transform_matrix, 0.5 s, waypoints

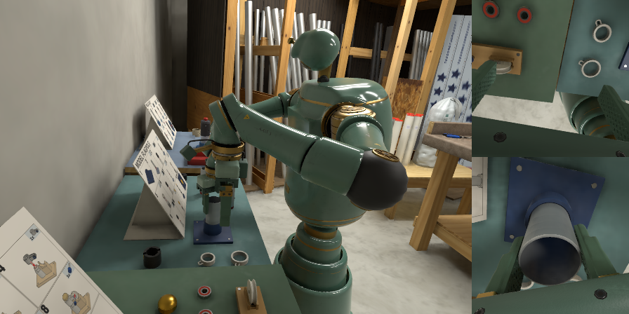R 421 89 100, 0 -1 -100, -87 -49 1, 50. L 401 355 257, -1 0 -100, 0 -100 0, 110. Base. Camera 433 919 575, -8 -94 -33, -100 6 7
right matrix: 0.493 -0.870 0.000 0.421 -0.870 -0.493 -0.013 0.089 0.011 0.007 -1.000 0.100; gripper: 0.050
left matrix: 1.000 -0.003 -0.007 0.401 -0.003 -1.000 -0.002 0.355 -0.006 0.002 -1.000 0.257; gripper: 0.110
base: 0.000 0.000 0.000

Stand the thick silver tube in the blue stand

right matrix: 0.493 -0.870 0.000 0.421 -0.870 -0.493 -0.010 0.089 0.009 0.005 -1.000 0.099; gripper: 0.090
left matrix: 1.000 -0.003 -0.007 0.402 -0.003 -1.000 -0.002 0.354 -0.007 0.002 -1.000 0.257
